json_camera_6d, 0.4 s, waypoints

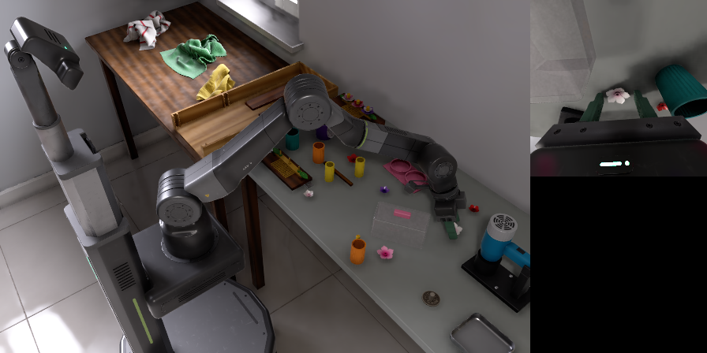R 513 135 1351, 39 75 54, 35 -66 67, 55. Base. Camera 1068, -5 -73 -69
{"arm": {"position": [0.513, 0.135, 1.351], "rotation": [-0.855, 0.074, 0.514, 0.347, -0.656, 0.670], "gripper": 0.055}, "base": [0.000, 0.000, 0.000]}

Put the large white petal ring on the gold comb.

{"arm": {"position": [0.513, 0.135, 1.351], "rotation": [-0.853, 0.075, 0.517, 0.347, -0.657, 0.669], "gripper": 0.036}, "base": [0.000, 0.000, 0.000]}
